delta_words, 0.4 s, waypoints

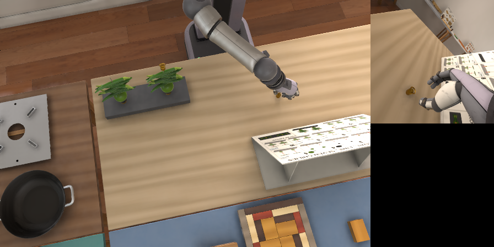R 312 1039 444, 0 100 0, 99 0 -17, 33, tips 12 17 105, 20 62 105, 5 62 105, -9 33 55. Base. Camera 1109, -3 95 31, 100 3 0

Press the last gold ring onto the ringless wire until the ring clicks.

R right 6 down 7 tipaway 0 open 1t500500500i500501500m500500500r500500500 B500500500
